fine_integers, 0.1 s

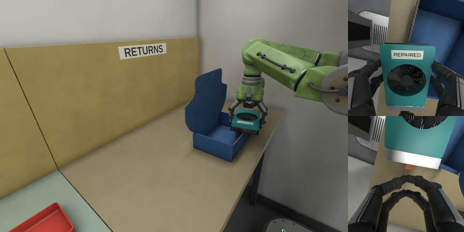R 402 -165 900, 0 0 -100, 91 41 0, 0, tips 18 -3 144, 18 6 144, -18 4 145, -18 -5 145. L 366 -4 899, 0 0 -100, 98 21 0, 89, tips 19 54 147, 18 -51 147, -18 -51 146, -18 54 147. Base. Camera 196 630 1207, 60 -69 -41, -77 -63 -7
40247,-16464,90013,-17106,-26343,-71,0,1813,-277,14376,1842,602,14433,-1842,392,14452,-1842,-487,14492,36637,-444,89874,-19676,-24462,-29,8925,1850,5413,14673,1842,-5112,14675,-1842,-5108,14634,-1842,5406,14661,0,0,0

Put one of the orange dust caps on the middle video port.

40331,-16860,90596,-11959,-29024,-63,1893,1808,-2152,14630,1842,2144,14581,-1842,2149,14604,-1842,-2143,14643,36640,-430,89905,-19672,-24461,-103,7422,1845,2052,14371,1842,-262,13671,-1842,-157,13542,-1842,349,13711,6,-10,-4
